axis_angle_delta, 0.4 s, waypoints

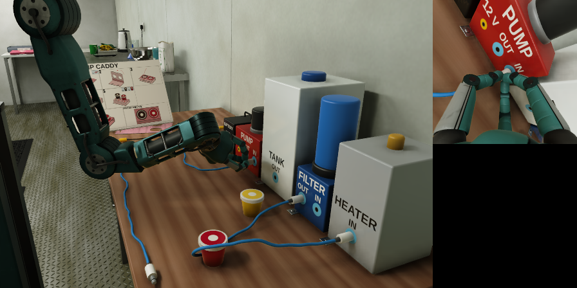R 535 -27 59, 82 22 -53, 43 -84 32, 2, tips 0 -12 152, 3 1 150, -12 7 152. Base. Camera 122 -869 450, 34 87 -35, 93 -37 0

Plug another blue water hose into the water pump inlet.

position: 1.2 0.1 0.2; rotation: -0.28 -0.58 -0.76 0.7; gripper: 0.0; thumb: 0.0 0.6 -0.2; index: -0.3 -0.2 -0.2; middle: 0.8 -0.5 -0.4
base: 0.0 0.0 0.0
